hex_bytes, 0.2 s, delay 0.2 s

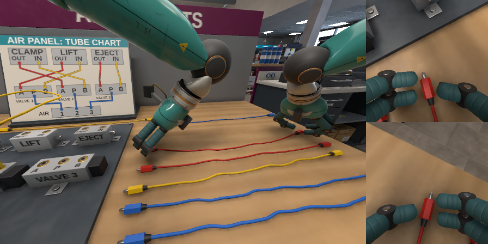R 378 193 345, 53 80 29, 63 -15 -76, 20, tips 0 -19 129, 12 18 131, -12 18 131. L -88 190 259, -58 81 9, 33 14 93, 20, tips 0 19 129, 12 -18 130, -12 -18 131. Base. Head 0 26. Camera 1059, 0 43 90, 100 0 0

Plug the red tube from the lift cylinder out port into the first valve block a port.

7D47EB840800800800D788008008008008008008008008007D7803837800800800D71800800800800800800800800800800800800800800
